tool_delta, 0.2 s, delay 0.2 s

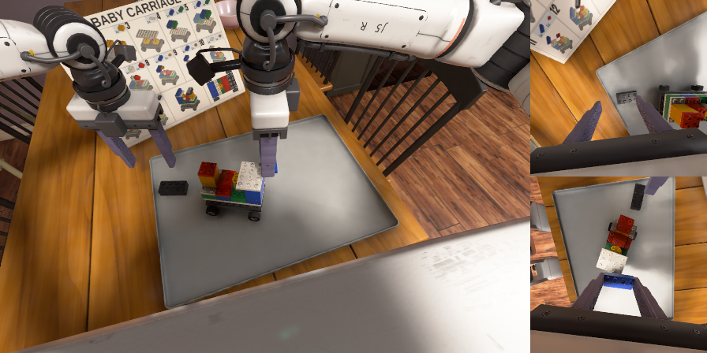R 3 370 289, 0 100 0, -7 0 100, 62. L -249 422 317, 0 100 0, 100 0 1, 76. Base. Head -14 57. Camera 1289, 0 84 55, 100 0 0

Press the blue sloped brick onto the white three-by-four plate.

R509474508500500522490 L500500500500500500500 B500500500
